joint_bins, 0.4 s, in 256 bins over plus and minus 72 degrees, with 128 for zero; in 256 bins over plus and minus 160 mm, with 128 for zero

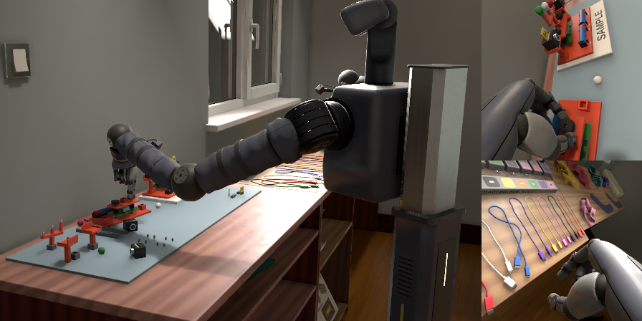R joints 64 66 -45 93 47 -92 49, 572 -498 211, -4 -8 -100, 81 -59 1, 13, tips 15 27 124, 15 66 126, 7 44 74, -10 40 66, -22 39 60. L joints 54 31 -19 58 58 -78 -38, 688 337 76, 0 0 -100, -80 60 0, 11, tips 16 -28 125, 16 -64 126, 7 -44 67, -10 -40 59, -22 -40 54. Torso joints 609. Base. Camera -814 1218 551, 73 -65 -21, -66 -75 2

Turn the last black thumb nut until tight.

128 128 128 128 128 128 128 32 128 128 128 128 128 128 128 128 128 128 128 128 128 128 128 114 119 140 159 73 123 204 47 128 131 128 128 123 128 128 128 131 128 128 130 127 128 130 127 128 128 128
